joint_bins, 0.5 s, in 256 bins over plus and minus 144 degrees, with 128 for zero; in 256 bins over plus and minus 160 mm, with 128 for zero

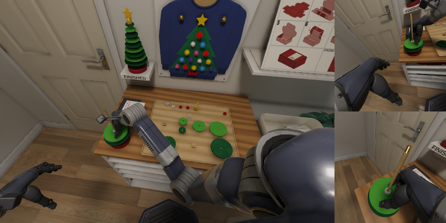R joints -38 28 15 87 0 -71 25, 529 71 98, -3 39 -92, 100 9 0, 35, tips 20 6 126, 14 68 128, 7 44 68, -10 41 60, -22 40 55. L joints -63 -45 89 134 61 -81 14, 332 272 167, 0 -26 -97, -100 0 0, 96, tips 15 12 123, 21 -106 124, 4 -106 125, -13 -107 122, -28 -104 102. Torso joints 619. Base. Head -22 50. Camera 103 -27 656, 60 -24 -77, -37 -93 0

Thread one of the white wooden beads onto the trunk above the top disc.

129 128 128 129 128 127 127 192 130 109 123 126 143 128 128 128 128 128 128 128 128 128 128 128 128 128 128 128 128 128 255 128 128 128 128 128 128 128 128 128 128 128 128 128 128 128 128 128 128 128 128 128
